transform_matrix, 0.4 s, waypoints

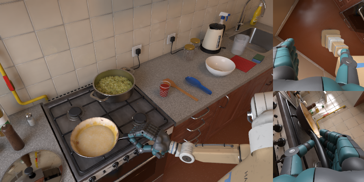R 402 -440 89, 98 -18 2, -10 -45 89, 16, tips 0 -27 179, 43 14 183, 14 14 183, -14 14 183, -43 14 183. L 281 339 493, 0 0 -100, 0 -100 0, 156, tips 0 97 180, 43 -93 183, 14 -93 183, -14 -93 183, -43 -93 183. Camera 295 138 913, 13 -73 -67, -98 -18 0
right matrix: 0.149 -0.103 0.983 0.402 0.874 -0.452 -0.180 -0.440 0.463 0.886 0.023 0.089; gripper: 0.016; thumb: 0.000 -0.027 0.179; index: 0.043 0.014 0.183; middle: 0.014 0.014 0.183; ring: -0.014 0.014 0.183; little: -0.043 0.014 0.183
left matrix: 1.000 0.000 -0.002 0.281 0.000 -1.000 0.000 0.339 -0.002 0.000 -1.000 0.493; gripper: 0.156; thumb: 0.000 0.097 0.180; index: 0.043 -0.093 0.183; middle: 0.014 -0.093 0.183; ring: -0.014 -0.093 0.183; little: -0.043 -0.093 0.183

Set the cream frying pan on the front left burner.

right matrix: 0.145 -0.111 0.983 0.401 0.873 -0.454 -0.180 -0.440 0.466 0.884 0.031 0.088; gripper: 0.056; thumb: 0.000 -0.047 0.180; index: 0.043 0.035 0.183; middle: 0.014 0.039 0.183; ring: -0.014 0.040 0.182; little: -0.043 0.035 0.183
left matrix: 1.000 0.000 -0.001 0.281 0.000 -1.000 0.001 0.339 -0.001 -0.001 -1.000 0.493
